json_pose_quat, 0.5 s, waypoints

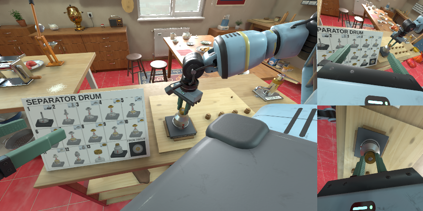R 392 -370 145, 1 2 -100, 100 1 1, 29. L 415 56 337, 49 -79 -38, -82 -57 12, 110. Base. Head -38 44. Camera 160 -50 535, 57 -44 -69, -62 -79 0
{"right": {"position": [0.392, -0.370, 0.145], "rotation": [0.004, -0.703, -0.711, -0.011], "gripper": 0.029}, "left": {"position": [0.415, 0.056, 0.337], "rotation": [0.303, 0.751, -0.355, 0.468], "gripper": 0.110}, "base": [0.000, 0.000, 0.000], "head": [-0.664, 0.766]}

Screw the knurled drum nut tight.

{"right": {"position": [0.391, -0.373, 0.144], "rotation": [0.010, -0.970, -0.243, -0.002], "gripper": 0.018}, "left": {"position": [0.415, 0.055, 0.337]}}
